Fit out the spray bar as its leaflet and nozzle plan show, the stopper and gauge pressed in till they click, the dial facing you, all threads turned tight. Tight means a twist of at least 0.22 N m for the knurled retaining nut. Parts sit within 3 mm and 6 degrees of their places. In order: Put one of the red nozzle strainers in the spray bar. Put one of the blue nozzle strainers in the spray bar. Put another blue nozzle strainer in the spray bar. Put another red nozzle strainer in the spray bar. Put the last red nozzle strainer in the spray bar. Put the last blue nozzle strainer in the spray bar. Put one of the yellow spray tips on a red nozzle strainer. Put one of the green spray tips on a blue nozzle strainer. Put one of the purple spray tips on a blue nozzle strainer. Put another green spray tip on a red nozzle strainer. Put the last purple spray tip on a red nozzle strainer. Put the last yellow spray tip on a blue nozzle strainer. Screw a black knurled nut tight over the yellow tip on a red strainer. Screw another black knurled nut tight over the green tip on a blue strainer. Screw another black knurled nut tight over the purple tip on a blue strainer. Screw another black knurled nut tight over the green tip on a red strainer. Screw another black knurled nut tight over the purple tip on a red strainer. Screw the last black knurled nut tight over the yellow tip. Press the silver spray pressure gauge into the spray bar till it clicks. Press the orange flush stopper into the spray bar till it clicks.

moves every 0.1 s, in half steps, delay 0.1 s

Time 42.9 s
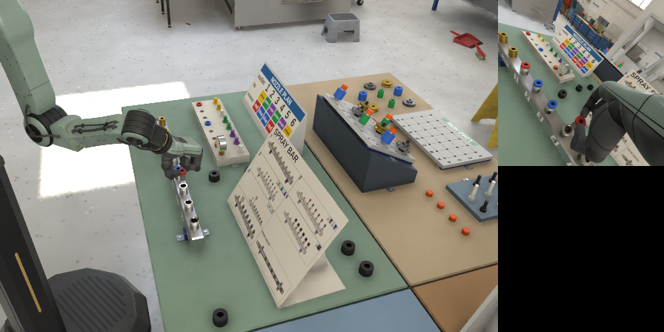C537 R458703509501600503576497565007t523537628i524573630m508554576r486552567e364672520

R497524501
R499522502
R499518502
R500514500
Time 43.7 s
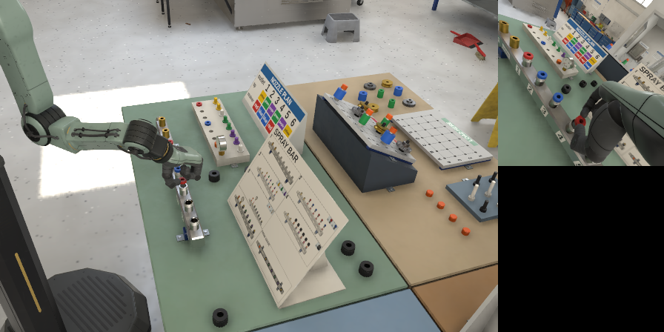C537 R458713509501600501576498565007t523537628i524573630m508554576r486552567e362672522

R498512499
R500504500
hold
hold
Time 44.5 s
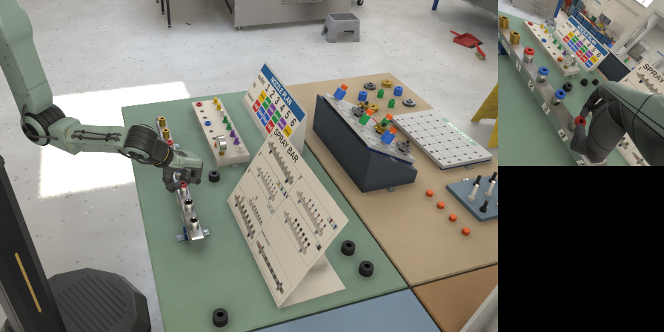C537 R458716509501600501576498565008t523536628i524573631m508554576r486552567e361672522

Rt500499500i500501499
Rt500498500
Rt500494502i499505500m500500501r500500501
Rt500493501i499508500m500499506r500498506
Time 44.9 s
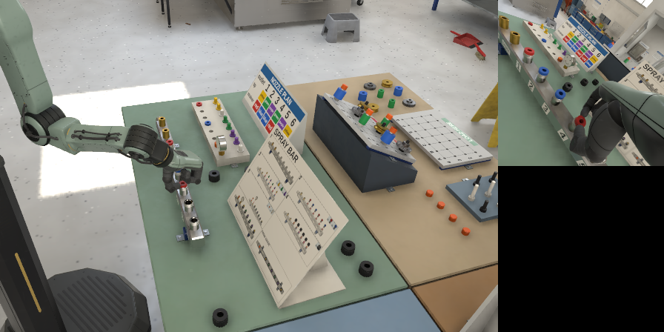C537 R458715509501600501576498565011t523534628i524575630m508554576r486552567e361672522

Rt500496500m500498509r500497508
R499490502t500500499i500503500m500498509r500497508
R499476502m500500507r500499506
R498468521m500501505r500500504
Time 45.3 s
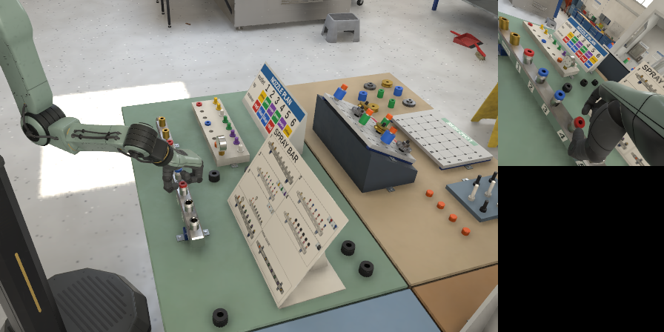C537 R458714509501600501576498565018t522529629i523582630m508551586r486548576e361672522

R498468547t500501500
R497474575r500500502
R496482594r500500501
R496490602
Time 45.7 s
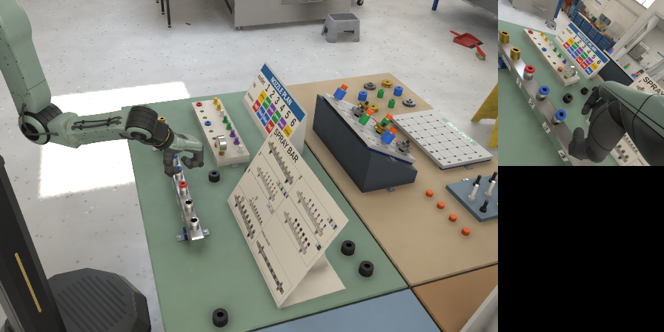C537 R458707521501600501576499565018t522530629i523582630m508553589r486548579e359672524

R496494604
R496498602
R496500602
R498502603
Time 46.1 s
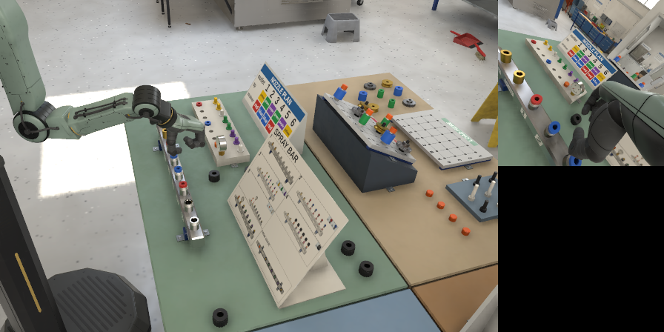C537 R457706544501600500576499565018t522530629i523582630m508553589r486548580e354673526

R498504603
R498506603
R500508604
R500508604
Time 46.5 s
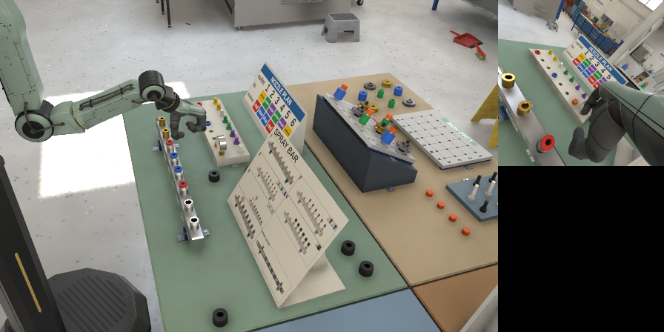C537 R456707564501600500576499565018t522530629i523582630m508553589r486548580e354673527

R500508604
R500510604503500499500
R500510604
R502510605
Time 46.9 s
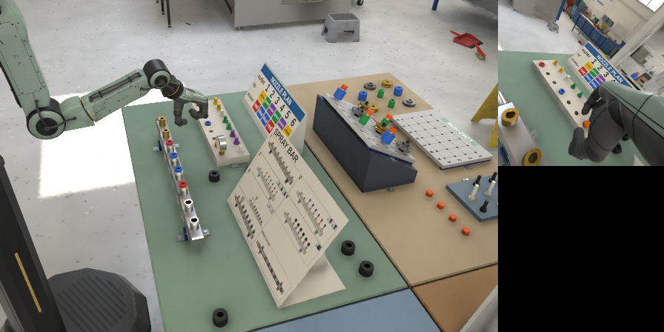C537 R456709590501600500576499565018t522530629i523582630m508553589r486548580e359672530

R502510605503500499500
R503512603
R501512602
R500512604503500499500
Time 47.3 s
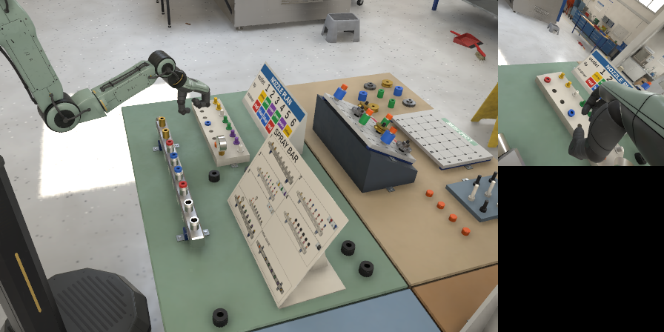C537 R456712613501600501576498565018t522530629i523582630m508553589r486548580e367671537

R502514605
R503516603
R503516603
R502518600503500497500
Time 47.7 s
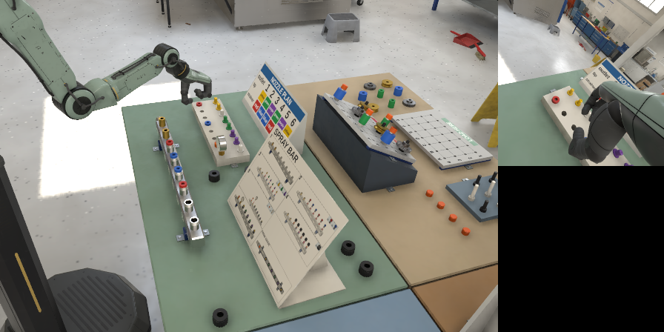C537 R456715636502600501576498565018t522530629i523582630m508553589r486548580e374667549

R502522594
R501526576
R503528551
R502524527
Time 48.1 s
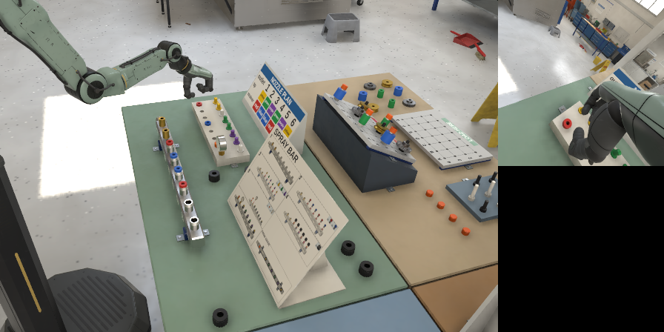C537 R456720655502600502576497565018t522530629i523582630m508553589r486548580e380662562

R501516509
R502508501
hold
hold
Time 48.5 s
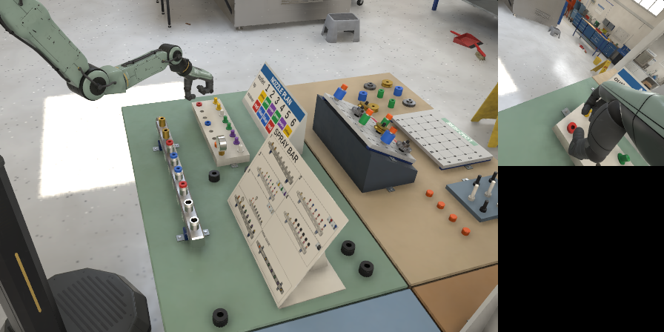C537 R456723657503600502576496565018t522530629i523582630m508553589r486548580e382660565

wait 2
R501502498
R501512498
R501524498
R502536501
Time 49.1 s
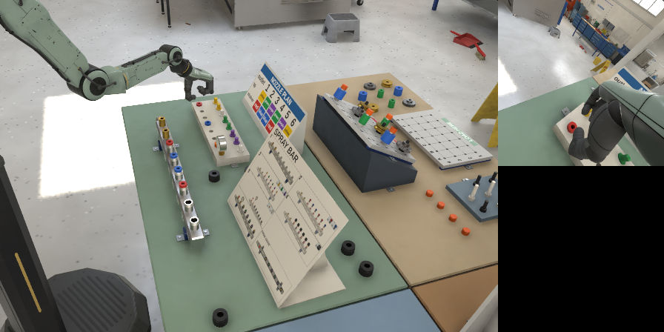C537 R456724657503600503576496565018t522530629i523582630m508553589r486548580e382660565

R502542501t500502500i500498500
R500534500t500505500i500495500
R498522499
R498510499i501495500
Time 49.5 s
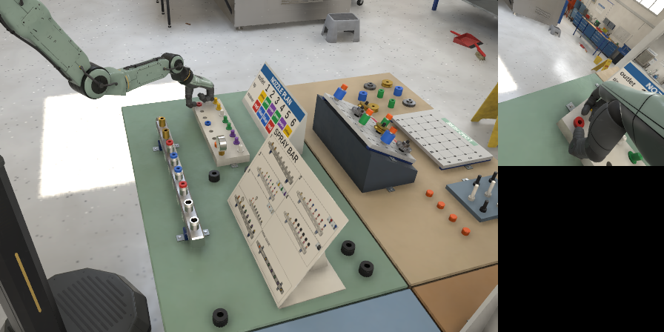C537 R457732657502600502576497565015t522532629i523580630m508553589r486548580e383659566

Ri501495500
Rt500501500i501495500
Rt500502500i500498500
Rt500501499i500499499
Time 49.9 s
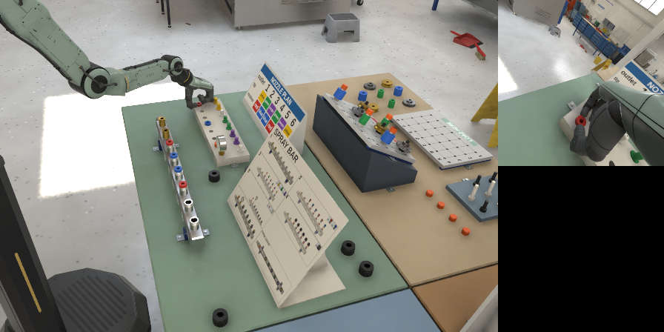C537 R456733657503600503576496565009t522535628i524574630m508553589r486548580e383659566

Rt500504498i500496498m500500496r500500497
R500504500t501506498i501493497r500500496
Rm500500496
Rt501507498i501492497m500500496r500500497
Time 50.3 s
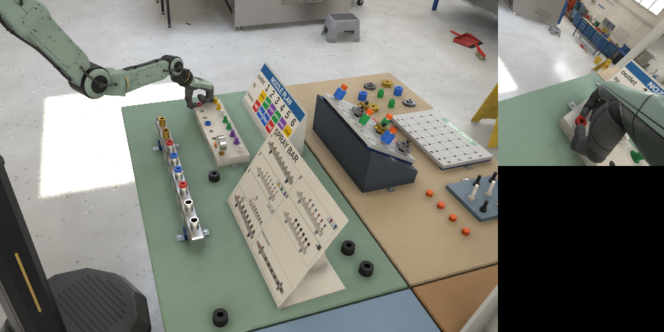C537 R456733657503600503576496565007t522537627i524573630m508553586r486548577e383659566

Rm500500496r500500497
Rm500500496r500500497
Rm500500496r500501497
R500502500m500500496r500501497
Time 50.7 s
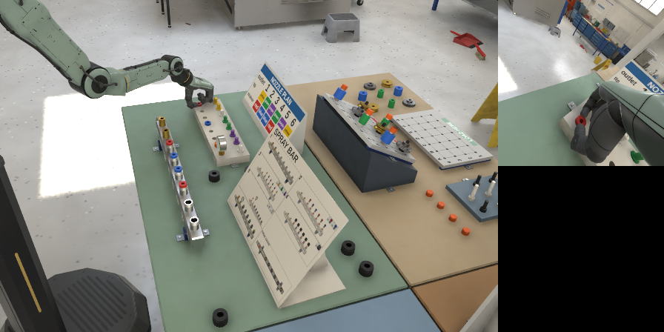C537 R456733657503600503576496565007t522537628i524573630m508553581r487548573e383659566

R500490500
R501474498m500501497r500501497
R501456498
R500448489
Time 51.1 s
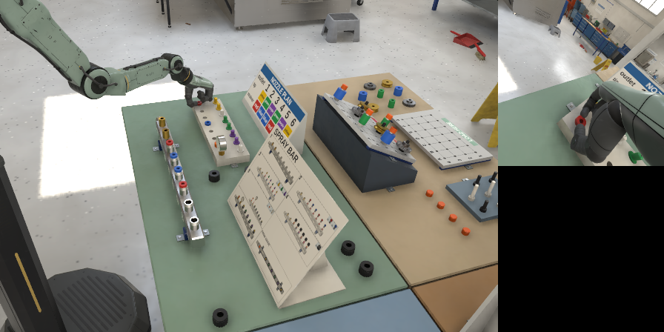C537 R457731657503600503576496565007t522537628i524573630m508553577r486550570e382660565

R501450461r500502499
R502458434
R502468412
R503474399
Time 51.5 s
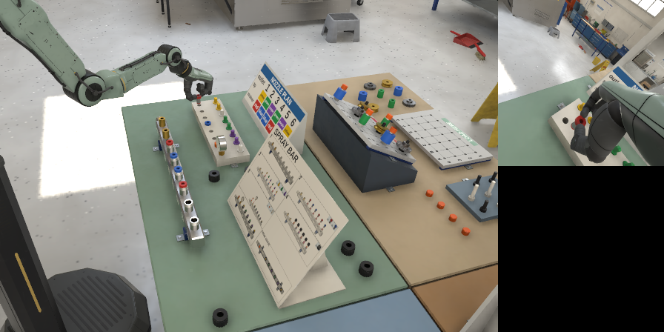C537 R457720649503600503576496565007t522537628i524573630m508554576r486552568e379664559

R505478394
R505482394
R503484393
R503484393
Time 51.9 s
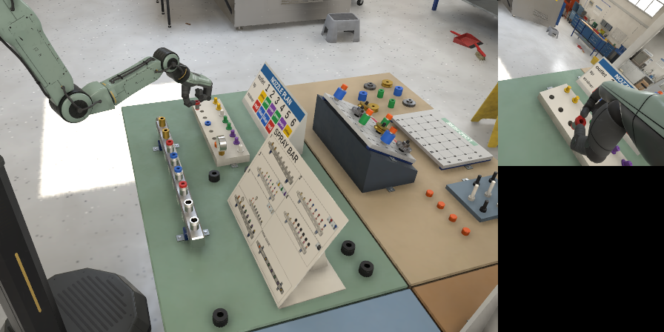C537 R458715626503600503576495565007t522537628i524573630m508554576r486552568e372669545

R505484394
R505484394
R505484394
R504486391497500503500
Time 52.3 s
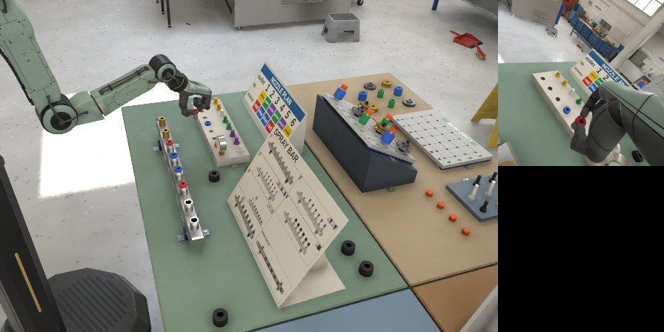C537 R458711603503600504576495565007t522537628i524573630m508554576r486552568e364671534

R504486391
R505486394499500502500
R505486394
R505486394
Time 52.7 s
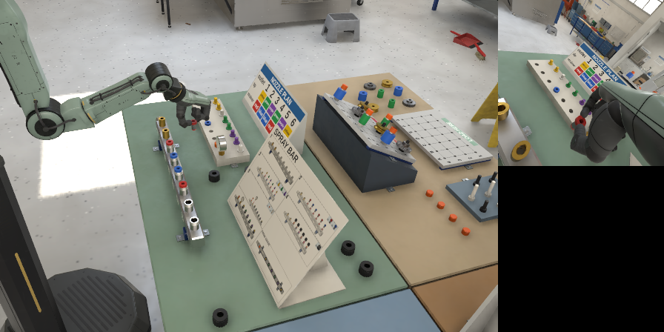C537 R459707580502600503576496565007t522537628i524573630m508554576r486552568e359672529

R506486392
R506486392
R508488393
R508488393
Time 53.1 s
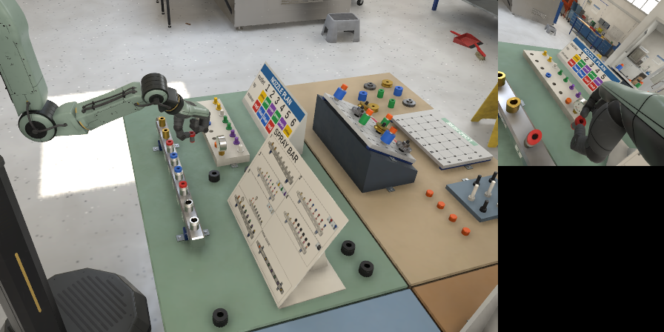C537 R460704556502600504576496565007t522537628i524573630m508554576r486552568e357672527

R506488392
R506488392
R509488391
R509490391
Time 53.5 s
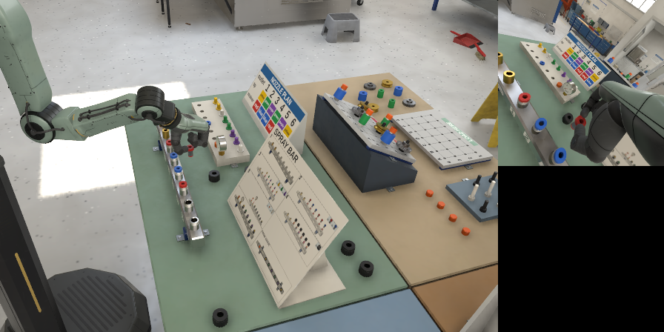C537 R462701533502600504576496565007t522537628i524573630m508554576r486552568e361672525

R506494392
R506494392
R507498395
R507504401
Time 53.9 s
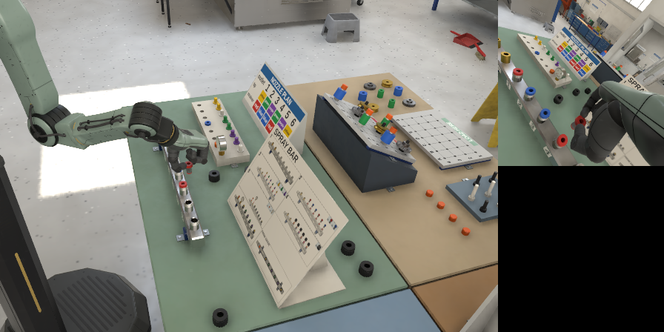C537 R463699509502600503576496565007t522537628i524573630m508554576r486552568e368671519

R504512422
R502518449
R502516475
R501510492497500501500
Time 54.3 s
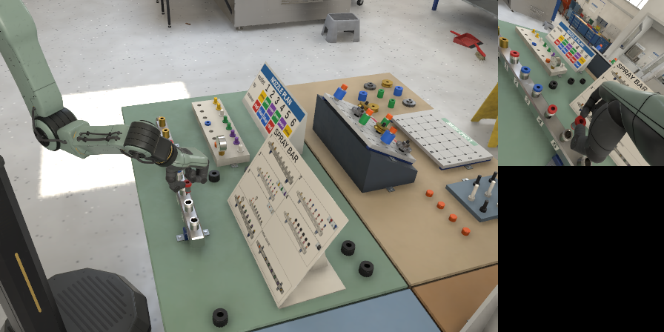C537 R464702492502600504576496565007t522537628i524573630m508554576r486552568e374669512

hold
R500502500
hold
hold
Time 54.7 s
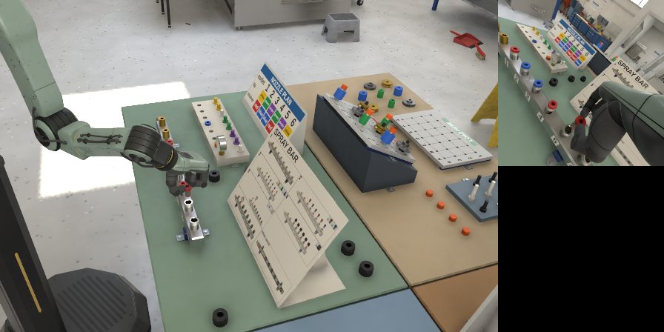C537 R464703491501600503576497565007t522537628i524573630m508554576r486552568e374669512

hold
R499510502
R497522501498502499500
R498524499
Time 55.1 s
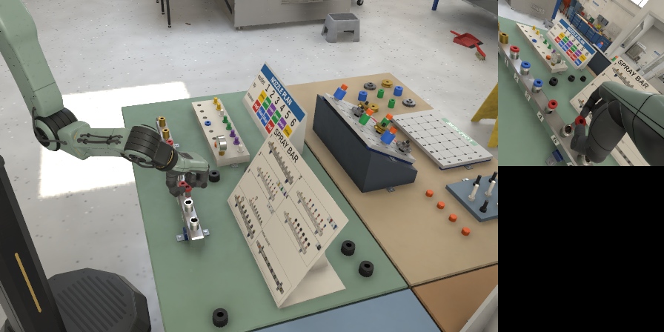C537 R464704491501600502576497565007t522537628i524573630m508554576r486552568e374669512

R500522500
R500518500
R499516502
R499520502
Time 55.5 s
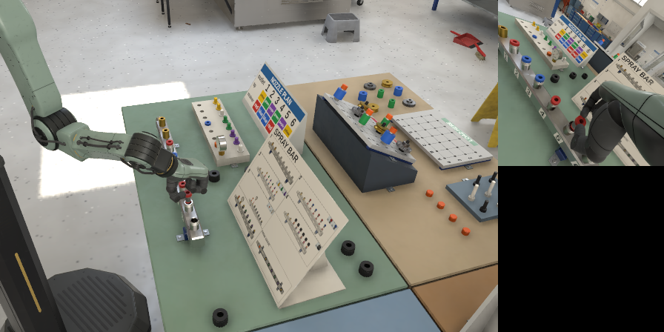C537 R464709491501600502577498564007t522537628i524573630m508554576r486552568e373669513

R500526500
R498526499
R498520499498500499500
R500512500
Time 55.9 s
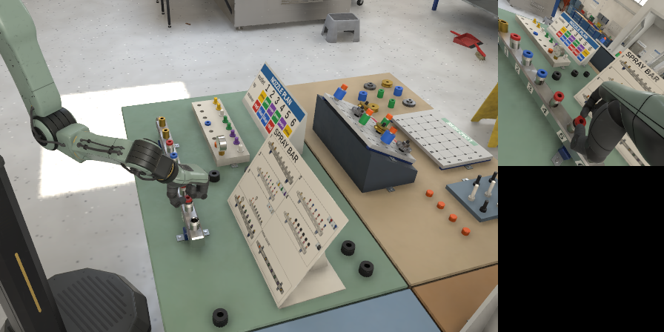C537 R464714491501600502576498564007t522537628i524573630m508554576r486552568e372670513

hold
hold
R500500500500498500500t500505498i501494498
Rt500502499i500498499
